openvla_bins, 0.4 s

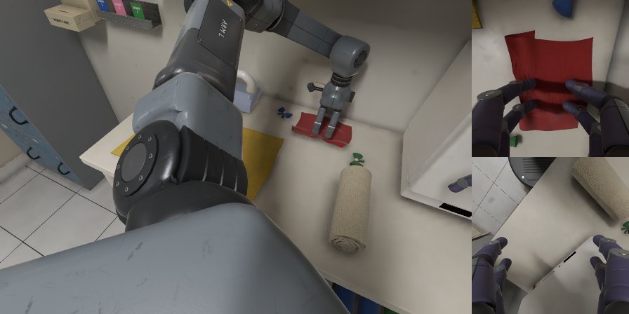R 495 115 437, 0 66 75, -32 -71 62, 151, tips 22 -87 176, 22 87 176, -22 87 176, -22 -87 176. L 319 -110 874, 0 67 74, 45 -67 60, 52, tips 23 36 176, 22 -36 176, -22 -36 176, -22 34 176. Head 71 49. Camera 603, 0 -66 -75

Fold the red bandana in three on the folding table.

128 128 128 128 128 128 255 128 128 128 128 128 128 128 128 128 128 128 128 129 125 130 128 128 128 85 128 127 128 128 130 128 128 130 128 128 126 127 128 128
